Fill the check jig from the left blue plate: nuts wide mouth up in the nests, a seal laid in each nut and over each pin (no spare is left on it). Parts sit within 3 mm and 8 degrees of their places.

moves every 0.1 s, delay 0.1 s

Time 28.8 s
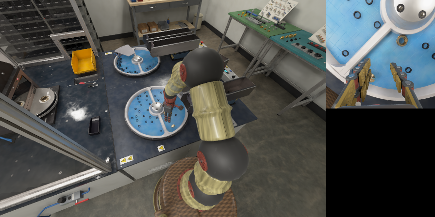C554 R507709381501600499537500593045e522555320

R490508533
R495515517501498500500
R499510505
R501502500
R501498499
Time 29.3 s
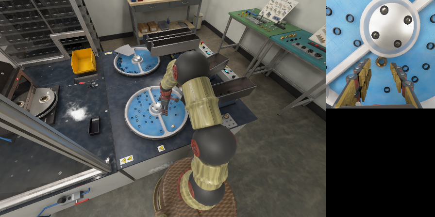C554 R502714396501600499529501596045e519564330

hold
R501500500
R501505500
R500510500
R500512500
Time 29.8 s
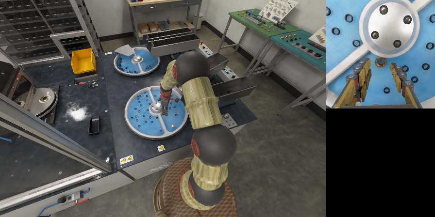C554 R502715397500600500529500596045e519565331

R501511500
hold
R501501499
hold
R501499498500500501478
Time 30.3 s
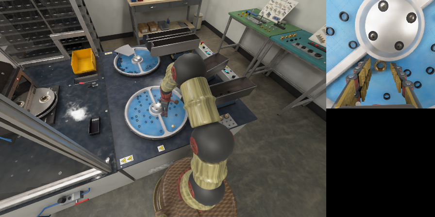C554 R502720397500600500529500596045e518567333

hold
R501498499500500500500
hold
hold
hold
